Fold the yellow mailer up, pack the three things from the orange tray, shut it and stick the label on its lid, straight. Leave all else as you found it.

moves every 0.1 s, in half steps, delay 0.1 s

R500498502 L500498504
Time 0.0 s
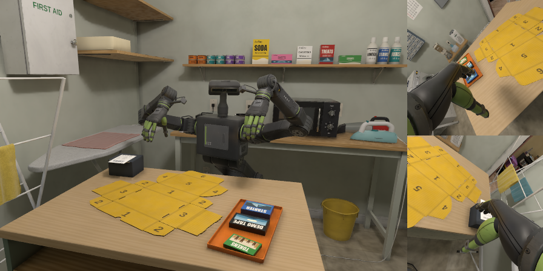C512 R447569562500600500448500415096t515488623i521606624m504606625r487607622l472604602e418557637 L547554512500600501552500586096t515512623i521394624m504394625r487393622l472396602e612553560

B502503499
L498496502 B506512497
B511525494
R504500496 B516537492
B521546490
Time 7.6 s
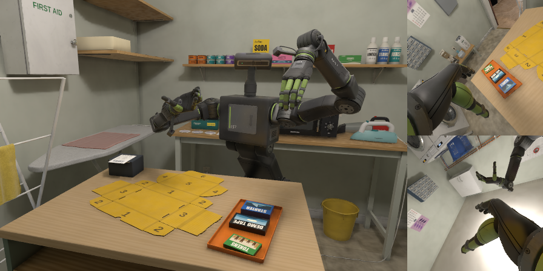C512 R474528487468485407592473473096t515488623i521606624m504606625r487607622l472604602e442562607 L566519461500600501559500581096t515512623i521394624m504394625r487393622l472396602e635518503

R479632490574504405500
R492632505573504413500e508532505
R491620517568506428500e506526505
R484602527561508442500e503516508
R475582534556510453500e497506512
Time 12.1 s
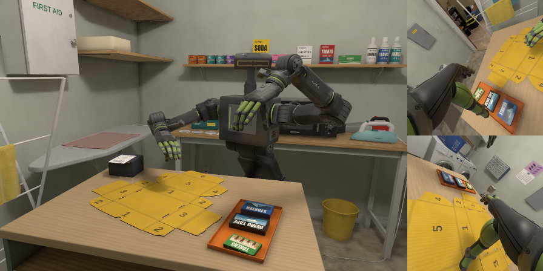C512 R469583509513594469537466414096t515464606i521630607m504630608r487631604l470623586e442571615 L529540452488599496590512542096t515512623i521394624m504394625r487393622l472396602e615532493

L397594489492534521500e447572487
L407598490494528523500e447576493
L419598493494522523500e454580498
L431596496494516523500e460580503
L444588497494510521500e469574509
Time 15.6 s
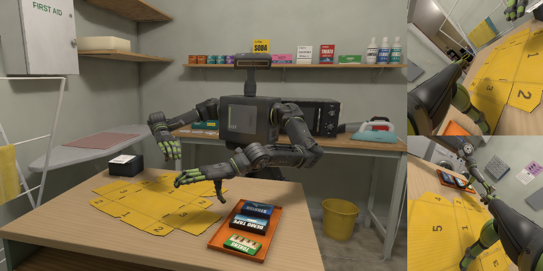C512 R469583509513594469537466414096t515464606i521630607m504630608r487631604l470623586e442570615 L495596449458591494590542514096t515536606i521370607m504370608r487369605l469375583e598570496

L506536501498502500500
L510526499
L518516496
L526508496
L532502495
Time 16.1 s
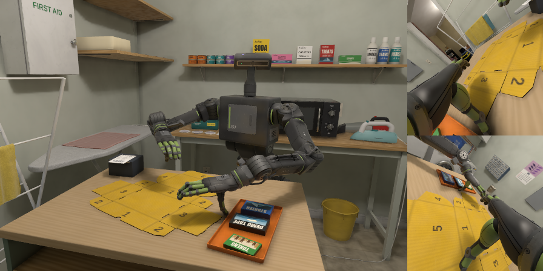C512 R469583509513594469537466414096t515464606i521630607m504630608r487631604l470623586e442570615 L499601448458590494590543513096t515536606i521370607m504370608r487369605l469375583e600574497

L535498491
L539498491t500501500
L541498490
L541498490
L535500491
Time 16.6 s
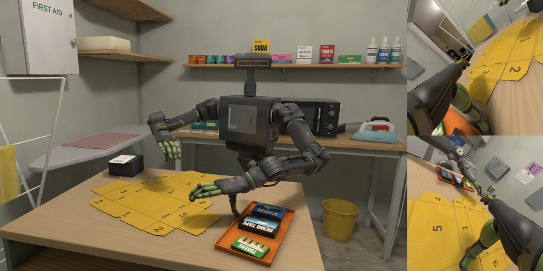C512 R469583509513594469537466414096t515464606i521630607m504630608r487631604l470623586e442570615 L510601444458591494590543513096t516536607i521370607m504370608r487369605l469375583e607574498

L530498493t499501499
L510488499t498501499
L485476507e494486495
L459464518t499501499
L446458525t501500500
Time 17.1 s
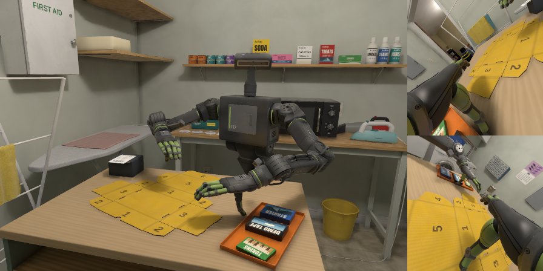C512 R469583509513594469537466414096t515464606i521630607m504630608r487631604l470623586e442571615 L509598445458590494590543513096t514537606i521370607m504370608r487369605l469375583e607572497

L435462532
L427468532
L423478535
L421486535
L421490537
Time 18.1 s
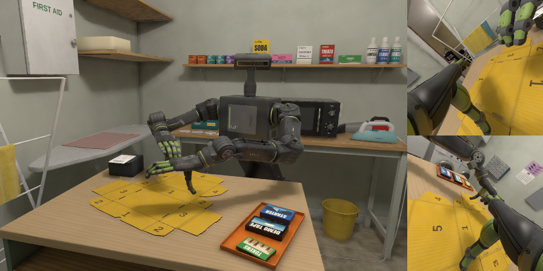C512 R468583509513594469537466414096t515464606i521630607m504630608r487631604l470623586e442571615 L468589462458591494590542513096t515536606i521370607m504370608r487369605l469375583e578565498

L502498502
hold
hold
hold
R502530498 L500518504
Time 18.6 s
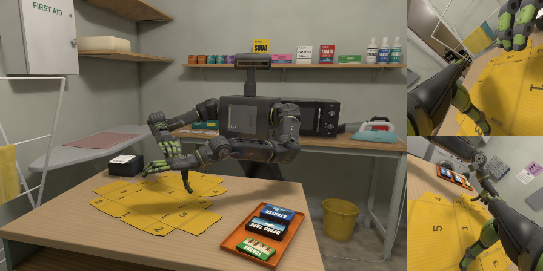C512 R468583509513594469537466414096t515464606i521630607m504630608r487631604l470623586e442571615 L468589462458590494590543513096t515537606i521370607m504370608r487369605l469375583e578565498

R504562496 L500536504
R504566496500498500500 L500538502
R502550498 L502526502
R502538500 L502520504
R502532502 L502518502
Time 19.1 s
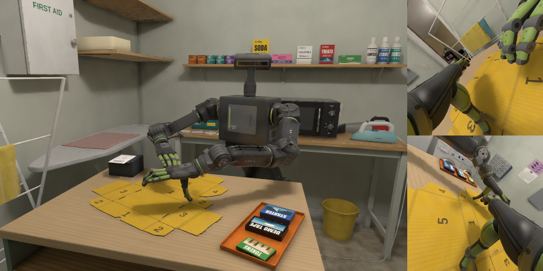C512 R469598508514594469538466414096t515464606i521630607m504630608r487631604l470623586e444577616 L468598463458590494590543513096t515537606i521370607m504370608r487369605l469375583e577570500

R502526502 L502518502
R502524502 L502518502
R502514502 L502510502
hold
hold
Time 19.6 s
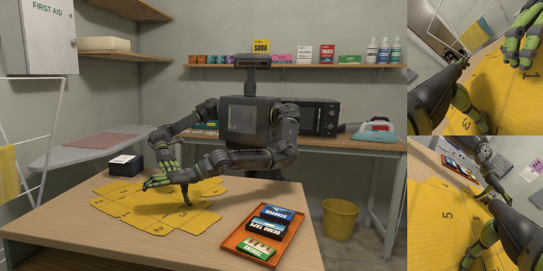C512 R469602508514594469538466414096t515464606i521630607m504630608r487631604l470623586e445580617 L468601463458591494590542513096t515537606i521370607m504370608r487369605l469375583e577571501

R502502502 L502502502
R502506502 L502506502
R502508502 L502508502t500499500
R500508502 L502510500
R510510501 L514512503500502500500
R530510501t501500501 L537512509500506500500
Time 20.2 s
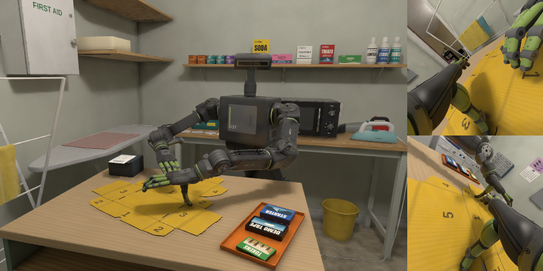C512 R469603508513594469538467414096t513463605i521630607m504630608r487631604l470623586e445580617 L468602463459591494590542512096t515535606i521370607m504370608r487369605l469375583e577572501

R547510506 L554514515500510498500
R553510509t505501502 L556516519502512498500t501503498
R551510514 L552516524502512498500t501504498
R548512518t506501502 L546516526502512498500
R542512524t506501502 L541516531502512498500t502504498
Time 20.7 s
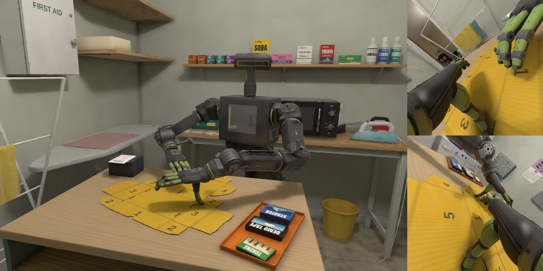C512 R482603512512595470539468414096t512463606i521630607m504630608r487631604l470623586e446581617 L481602469462592499592538502096t513536606i521370607m504370608r487369605l469375583e589574498

R541512529t507501502 L537516537500512498500
R539512535t508501501 L536514541500512498500t502503499
R538512541t509501501 L534514543502512500500t503502499
R536512545t509501501 L528514548502512500500t504501499
R532512549 L525516552502512498500t506501499
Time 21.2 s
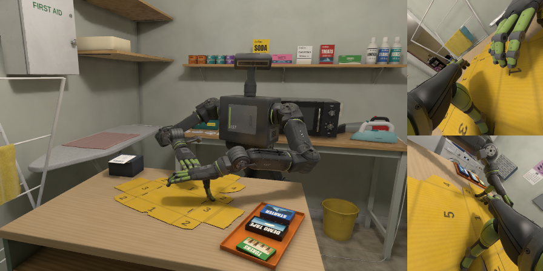C512 R490603520512595470539468414096t514464606i521630607m504630608r487631604l470623586e446584623 L489603478465594502593535493096t514538606i521370607m504370608r487369605l469375583e598575498

R524512540 L518516545502510500500t506500499
R512512523 Lt503500499
L505512510
Rt507500500
hold
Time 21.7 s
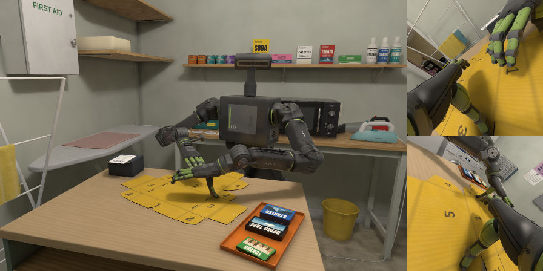C512 R493603524513595470539468414096t516464606i521630607m504630608r487631604l470623585e446584626 L491604484467594504594533489096t514537605i521370607m504370608r487369605l469375583e600576498

R503504506t502507507i500488510m500488510r500488510l502489511 L504502504t501492508i500512510m500512510r500512510l503510511
R501488510t500512510 L508488503t501487511
R499474516t500511509i500487510m500488509r500487510l502488511 L510476503i500511509m500512509r500513510l502511511
R500466518494500495500t500509507i500486509m500488508r500487508l500489508 L508470501502504504500t501490508i500512508m500513508r500513508l501511509
R502468524495498494500t500506504i500487508m500488508r500487507l500485509 L502470500502508504500t500494504i500511507m500512507r500513507l500511508
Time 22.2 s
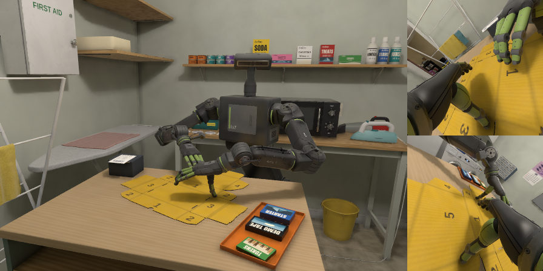C512 R493599527514594469538466414096t515475616i521615619m504616620r487616616l472609599e445583628 L492600484466594505593534488096t515525615i521384618m504384620r487384617l472388596e601575498

R507474534497496494500i500485506m500488506r500487505 L496474498503510506500t500495503i500512507m500512506r500513505l500510507
R509482539499496492500t500504502i500486503m500487502r500489502 L494480499503512506500t500496502i500512504m500512502r500512502l500511506
R509490539499496492500t500505503m500487500r500490501 L494484497502514504500t500495503i500512503m500511501r500512501
R509494539497494492500t500509504i500488500m500488500r500487500l500494503 L494488497502514504500t500492504i500509501m500513500r500512500l500506503
R510496541497494490500t500509504i500489500m500487500r500487500l500493503 L494488497505514506500t500492504i500513500m500513500r500512500l500501501
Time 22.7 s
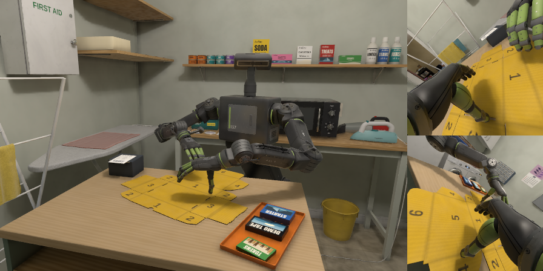C512 R495595538523592468540461417092t515485622i521592625m504594625r487594621l472594608e443580638 L490595483463592512589539477096t515515621i521404626m504406625r487407622l472403606e597574498

R510496541499494490500t500512503i500489500m500488500r500488500l500489502 L494490495504514504500t500488504i500511500m500512500r500512500
R510498541499494492500t500510502i500495500m500488500r500489500 L494492495502514504500t500489502i500511500m500512500r500511500l501506503
R509500539499494492500t500512501i500495500m500495500r500495500 L494494495502512504500t500490501i500505500m500505500r500505500l501509503
R509502539499494492500t500514500i500496500m500496500r500496500l500498500 L494496495502512504500t500488500i500504500m500505500r500503500l500510503
R509502539499494492500t500513500i500496500 L491496493502512504500t500488500i500504500m500502500l500508501
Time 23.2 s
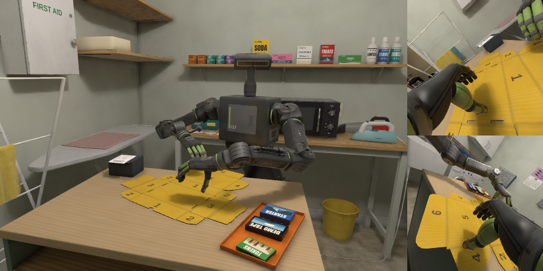C512 R497595547531590469541458419065t515502624i521582625m504582625r487582621l472584609e443577650 L488593482462590519585543468068t515500624i521416625m504418625r488418622l473411609e589573498

R509504539499494492500t500512500 L493498493502512504500t500488500l500506500
R509506537499494492500i500495500m500497500 L494500495502512504500t500498500i500502500m500501500
R507510536499496492500i500499500m500499500 L495502494502512504500t501488499i500508499m500504499
R507512532497496492500t500509500i500496500m500498500 L495502492502512504500t500497500i500502500m500501500
R507514530495496492500t500501500i500502500m500501500 L495504492502510504500t501484499i500507500m500503500
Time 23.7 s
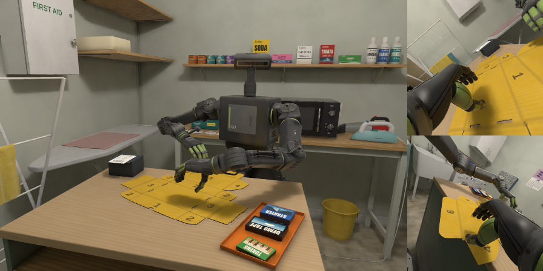C512 R500597558540586469541453422046t515517624i521577626m504579625r487581621l472583609e444573661 L486594480461588527578547459048t515486624i521423625m504422625r488419622l473417609e581571499

R504516526497496494500t500499500 L497510494502508502500t500501500i500496500m500498500
R504520522497496494500 L502512496502506502500m500498500
R504522520495496494500m500501500 L504514496i500495500
R501522516496498496500 L508516495500502500500
R501522512496498496500 L508514497
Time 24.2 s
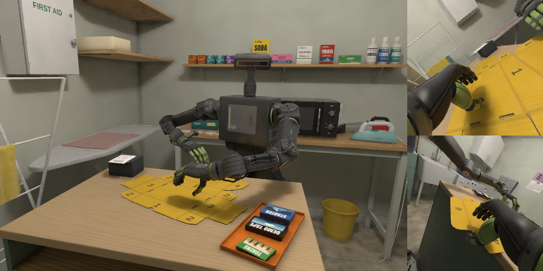C512 R500603563545583467541448425051t515514624i521580626m504580625r487581621l472583609e446572668 L486598478461587530576549457051t515486624i521420625m504420625r488419622l473417609e576570500

R503520510496498496500 L506512497
R503518508496498496500 L504512500
R505518508 L502510502
R505514506498500498500 L502506500
R502506502498500498500
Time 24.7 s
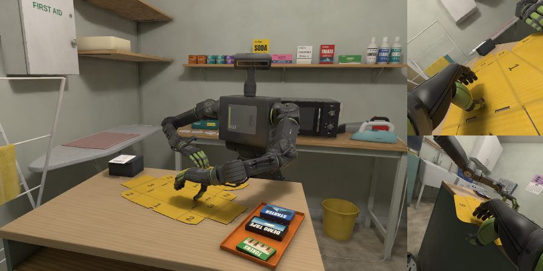C512 R501608565547581465540444427051t515514624i521580626m504580625r487581621l472583609e449575670 L486601478461587530576548457051t515486624i521420625m504420625r488419622l473417609e575571501

R502500502
hold
hold
L502498502
hold
R504498500
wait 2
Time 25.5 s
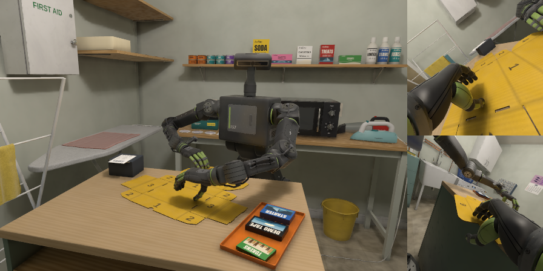C512 R501608565548580464540444427051t515514624i521580626m504580625r487581621l472583609e449575670 L486601478461587530576548457051t515486624i521420625m504420625r488419622l473417609e575571501

hold
L502502502
L502506500
L502512502t499501501
R502500500 L502514502
L500516502t499503501
L498518504500500500500
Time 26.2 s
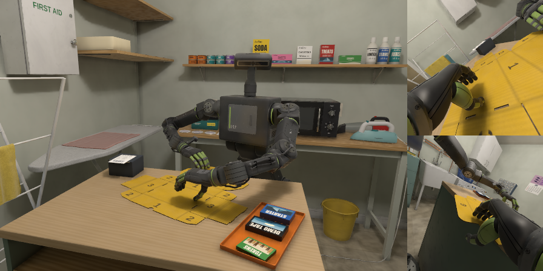C512 R501608565548580464540444427051t515514624i521580626m504580625r487581621l472583609e449575670 L487602477461587529576548457048t516483624i521420625m504420625r488419622l473417609e575571501

Lt498506500
Lt498507500
L498518504t498508500
Lt498509501
Lt497509501
R507498493500500498500 Lt497510501
R523496484499502494500 L498520504t497511501
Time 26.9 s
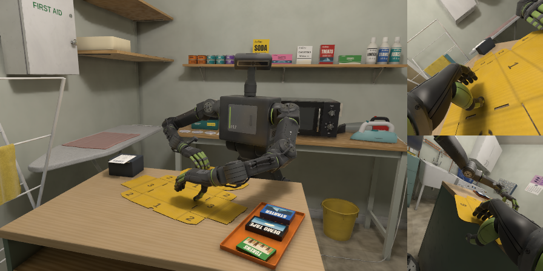C512 R502608564548580464539444427051t515514624i521580626m504580625r487581621l472583609e449576670 L487602478462588529576548457048t516483624i521420625m504420625r488419622l473417609e575571501

R534494477497504492500
R538494475495504490500e502522474 Lt497511500
R524482476501508488500e494506478 L500522504t496512500
R502460482509518483500
R491442487512524481500 Lt496513500
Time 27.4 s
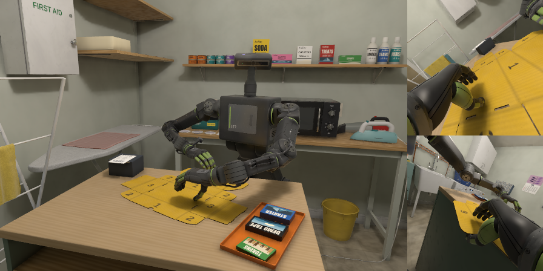C512 R508605559553575461530441425052t515513624i521580626m504580625r487581621l472583609e448578665 L487601478462588529576548456049t516484624i521420625m504420625r488419622l473417609e575571501

R489436489512526479500t500501500e484466503
R489438487514526479500e497490506 Lt496514500
R487444485516524479500t500502500
R482448479516524479500
R478452476516526477500 Lt496515500
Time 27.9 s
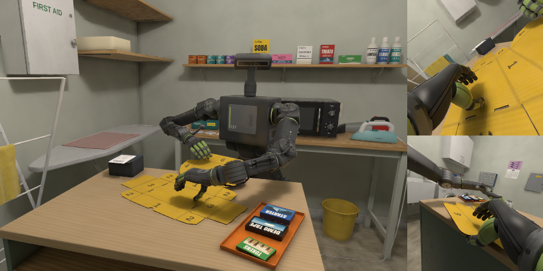C512 R504587555558570458498449414053t514512624i521580626m504580625r487581621l472583609e447575665 L487601478462588529576548456050t515485624i521420625m504420625r488419622l473417609e575571501

R476456476518526476500t501503500
R476458474518524478500
R473460472518524478500 Lt497515499
R473460472518526476500t501504500
R473460472518526476500 Lt497515499
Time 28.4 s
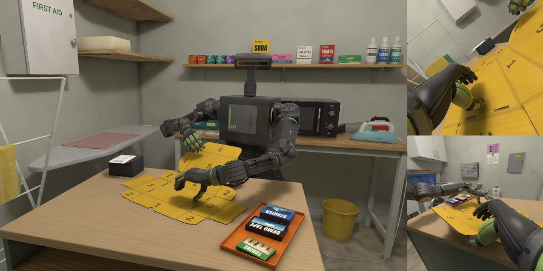C512 R498577550562564455471465411053t515512624i521580626m504580625r487581621l472583609e447580658 L487601478462588529576548456051t515485624i521420625m504420625r488419622l473417609e575571501

R473460472518524476500t501504500 Lt497516500
R471466468518522476500t501504500
R467472463518520476500
R462476459518520474500
R460478457518520472500 Lt497515500
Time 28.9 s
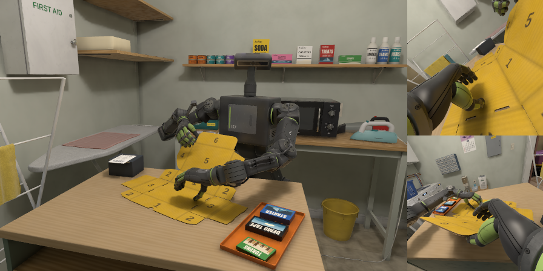C512 R489566541566557451446491417051t515514624i521580626m504580625r487581621l472583609e445582645 L486601478461588529576548456051t515486624i521420625m504420625r488419622l473417609e574571501

R460478457516520475500
R460480459516520475500
R454496458514520475500
R446520455510520477500
R442540451506520481500
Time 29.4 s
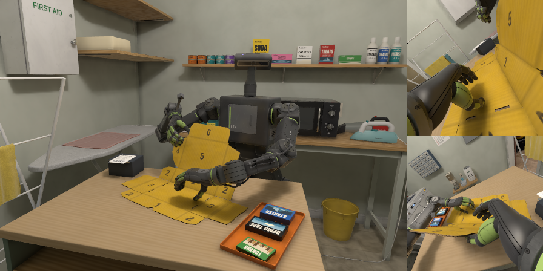C512 R478563530569548446433514427051t515514624i521580626m504580625r487581621l472583609e444582635 L486601478461588529576548457050t515485624i521420625m504420625r488419622l473417609e575571501

R442550451505520486500t500502500 Lt496516499
R448554452507516489500
R456560452510510497500 L502522502
R463566449510504505500
R469566446507498509500
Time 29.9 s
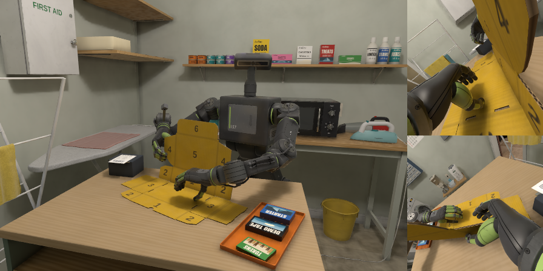C512 R463580516566546441426525438051t516514624i521580626m504580625r487581621l472583609e447587628 L486601478462588529576548456051t515486624i521420625m504420625r488419622l473417609e575571501

R478552456505496510500t499502500
R490526477 Lt496514499
R497508494500500502500
R500500500 Lt496514500
Lt496513500
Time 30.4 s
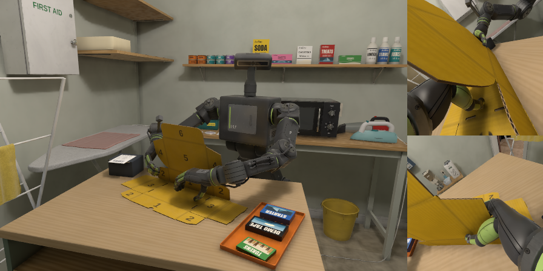C512 R460587510565550443426524437052t516513625i521580626m504580625r487581621l472583609e449588624 L486602478462588529576548457051t515486623i521420625m504420625r488419622l473417609e575571501

R502500502498498502500t499504500
R508508517493492511500 Lt496512500
R513518535488486519500t498504500
R516522545486482521500 Lt496512500
R516522545486480521500 Lt496512500
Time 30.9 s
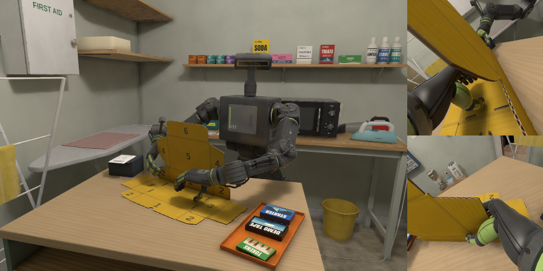C512 R463590517564554445430510429050t514515625i521580626m504580625r487581621l472583609e449589633 L487602478462588529576548457050t515485623i521420625m504420625r488419622l473417609e575571501

R512520541486480523500 Lt496511500
R505520536486482525500 L500520502
R492518529486486525500t501500499
R484518525484488525500
R482516524484490527500t501499500 Lt496510500
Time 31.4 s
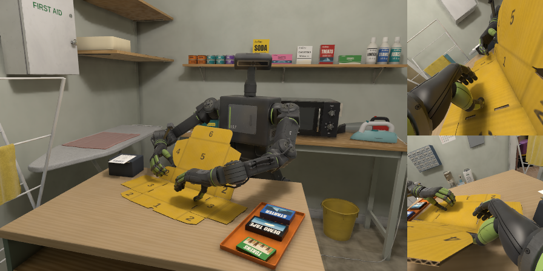C512 R462596526558561446443484420050t514515624i521580626m504580625r487581621l472583609e449588646 L487602478462588529576548457050t516485623i521420625m504420625r488419622l473417609e574571501

R482518522486490529500
R482518522486490527500t501498500 Lt496510501
R481514518488492523500 Lt496509501
R484500495505498508500t500499500 L500520504t496509501
R483482469521506490500
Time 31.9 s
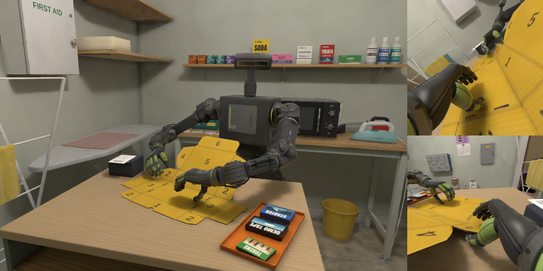C512 R457601531549567444453466418051t515514624i521580626m504580625r487581621l472583609e448585652 L487602478462588529576548457049t516484623i521420625m504420625r488419622l473417609e574571501

R484472451529508485500
R485474445529508489500
R495476442526506496500 Lt496510501
R509478441520502502500t501502500
R528482449513496509500t501503500e496482430
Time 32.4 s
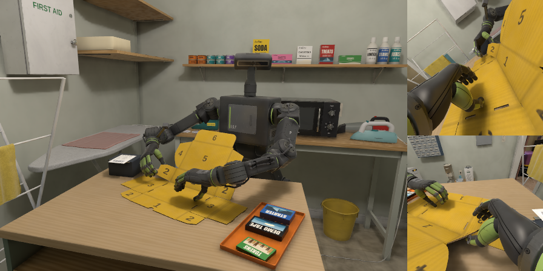C512 R455594516552575460447491416054t514511624i521580626m504580625r487581621l472583609e445583630 L487602478462588529576548457049t516484623i521420625m504420625r488419622l473417609e575571501

R543486458505492516500
R554492471498488518500t502504500 L500520504
R561498483494484521500 Lt495511501
R558508493492482523500
R552510497488480525500t502501500
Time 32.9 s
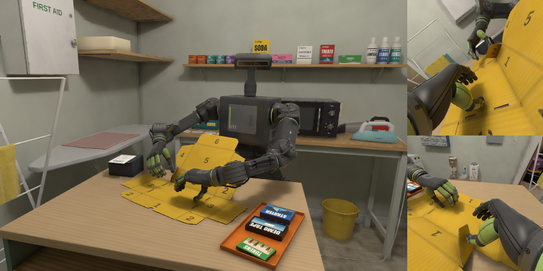C512 R467593510543583464458484411050t515515624i521580626m504580625r487581621l472583609e446582621 L487602477462588529576548457048t516483623i521420625m504420625r488419622l473417609e575571501

R544514502486478525500 Lt495512501
R534512503488478523500 Lt495513501
R518508502493486515500t501499500
R504502500 Lt495514501
R493502485t501498501
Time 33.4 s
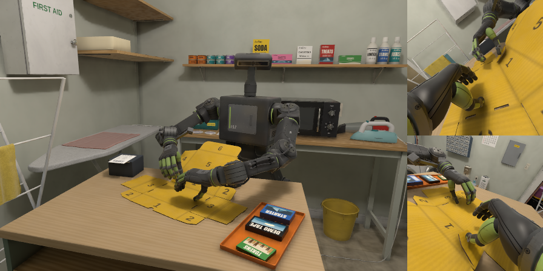C512 R475596510533587463478469408049t516516624i521580626m504580625r487581621l472583609e447584621 L487602478462588529576548457049t516483624i521420625m504420625r488419622l473417609e575571501

R483504465502502498500t500498501 Lt494514501
R478506458502504498500t500498500 Lt494514500
R478506458502504498500t499498500 Lt494515500
R478506458502504500500
R478504458502504500500t499499500 L500522504t494516499
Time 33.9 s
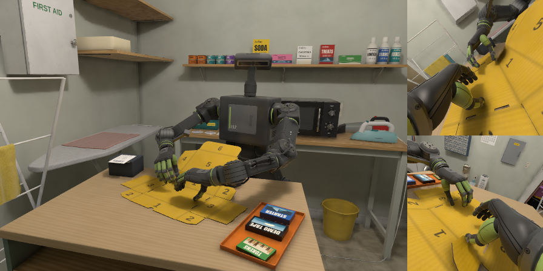C512 R470597500534587464475471408052t516513625i521580626m504580625r487581621l472583609e449583612 L487601478462588529576548457049t516484625i521420625m504420625r488419622l473417609e575571501

R478506458504504500500t499500500
R478506460502504500500 Lt494516499
R481506462502504500500t500501500 Lt494516499
R483508465502504500500 L502522502
R488514477 Lt494516499
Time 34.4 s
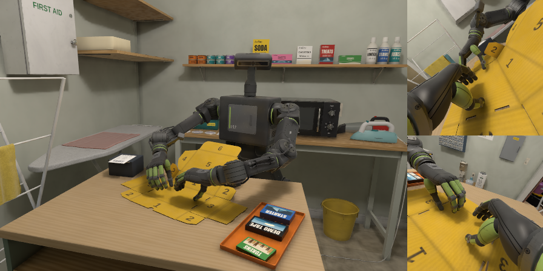C512 R464600488533588465472474408052t515513625i521580626m504580625r487581621l472583609e452580602 L486601478462588529576548457050t515485624i521420625m504420625r488419622l473417609e575571501

R495518490 L502520502
R500512498 Lt494517499
hold
Lt494517499
hold
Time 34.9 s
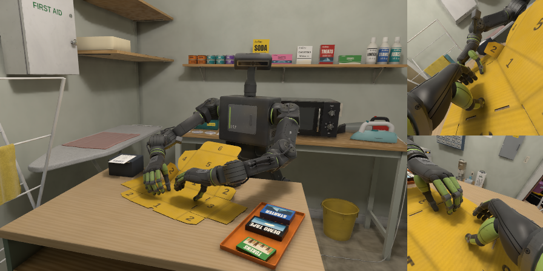C512 R463602487533588465471474408052t516513625i521580626m504580625r487581621l472583609e453581601 L486601478462588529576548457051t515486624i521420625m504420625r488419622l473417609e575571501

R500502500t499500499 Lt494516499
R500506500
R502510500
R502512500t498500500 L502520502t494515499
R502514500
Lt495514499
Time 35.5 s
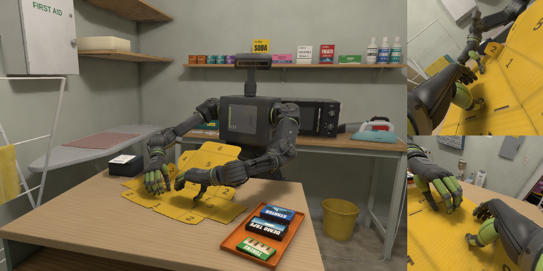C512 R463602487533588465471474408051t517514624i521580626m504580625r487581621l472583609e453581601 L486601478462588529576548457051t514486623i521420625m504420625r488419622l473417609e575571501

Rt497500501 Lt495513499
L502522500t496512499
Rt496499501 Lt496511500
L504518498502498500500t497510500
R502516500t496499500 L513504489508488497500t497510500
R502518500 L526488480514476495500t497510500
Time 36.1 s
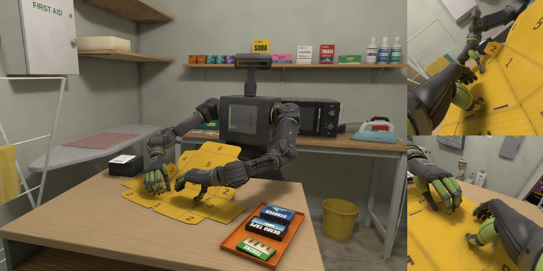C512 R463602487534587465471474408051t517514625i521580626m504580625r487581621l472583609e453581601 L488601476462587530580548463053t513488622i521420625m504420625r488419622l473417609e577572501

Rt495499500 L540476474516470495500t498508500
Rt494499500 L546472476516468495500t500502500
L551478482518468496500t502495502
Rt494499500 L555488485518470498500t503494502
L557496487518470498500e585514503
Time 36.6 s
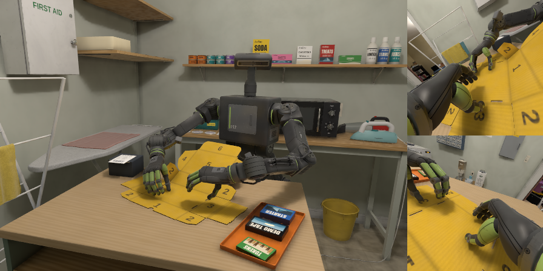C512 R463602487533588465471474408051t516514624i521580626m504580625r487581621l472583609e453581601 L500597471457585531588547492055t513490624i521420625m504420625r488419622l473417609e597577499

Rt494498500 L559498487520470500500
L559498487520470500500t501498500
Rt493498500 L559498487518470498500
L557500491518470498500
L556502495518470500500
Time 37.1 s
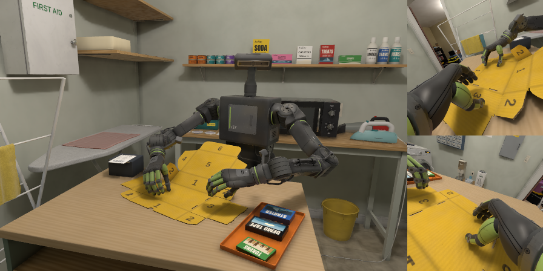C512 R463602487533588465471474408051t515514624i521580626m504580625r487581621l472583609e453581601 L515596467449580531585545526052t515487624i521420625m504420625r488419622l473417609e619579502

L553508505520470502500
Rt494497500 L546514516520472504500
L540518527521474506500
L535520533521474508500
L520520540519478506500e552482524
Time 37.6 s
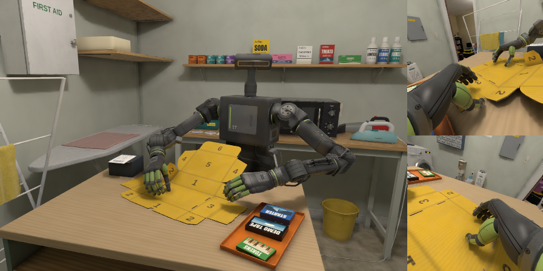C512 R464602487533588465471474408051t515514624i521580626m504580625r487581621l472583609e453581601 L527600472437571530572541556052t515486624i521420625m504420625r488419622l473417609e639578510

Rt494496500 L500516542514482505500
L479510540508490503500
L465504533506496499500
L461492511511496491500
Rt494495499 L465482487519494484500
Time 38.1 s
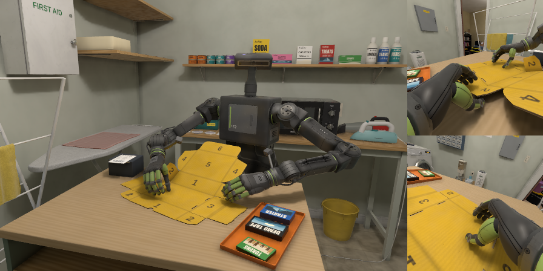C512 R464602487533588465471474408050t515515624i521580626m504580625r487581621l472583609e453581601 L522601480435569532566532568052t515487624i521420625m504420625r488419622l473417609e640573508

L468478475522492480500
L464478473520492478500
R500518502t494495500 L456478474516494477500
L450478478510496477500t500499500
Rt494495501 L447478493500500482500
